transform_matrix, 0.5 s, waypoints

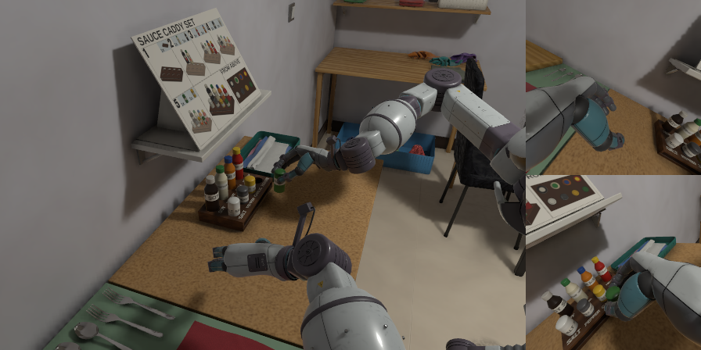R 802 -196 114, 68 47 -56, 57 -82 0, 29, tips 22 33 153, 30 82 154, 6 84 155. L 769 197 145, 46 -65 -61, -81 -58 1, 56, tips 22 -20 153, 30 -96 154, 6 -96 155. Base. Camera 487 792 768, 30 -79 -53, -94 -35 0
right matrix: 0.457 0.574 0.679 0.802 0.325 -0.819 0.473 -0.196 0.828 0.004 -0.561 0.114; gripper: 0.029; thumb: 0.022 0.033 0.153; index: 0.030 0.082 0.154; middle: 0.006 0.084 0.155
left matrix: 0.362 -0.813 0.455 0.769 -0.494 -0.582 -0.646 0.197 0.790 0.009 -0.613 0.145; gripper: 0.056; thumb: 0.022 -0.020 0.153; index: 0.030 -0.096 0.154; middle: 0.006 -0.096 0.155
base: 0.000 0.000 0.000

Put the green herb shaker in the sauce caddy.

right matrix: 0.417 0.668 0.617 0.855 0.380 -0.744 0.549 -0.240 0.826 0.005 -0.564 0.117; gripper: 0.014; thumb: 0.022 0.043 0.151; index: 0.029 0.077 0.153; middle: 0.006 0.079 0.154
left matrix: 0.363 -0.813 0.455 0.769 -0.495 -0.582 -0.645 0.197 0.790 0.009 -0.613 0.145; gripper: 0.055; middle: 0.006 -0.096 0.154
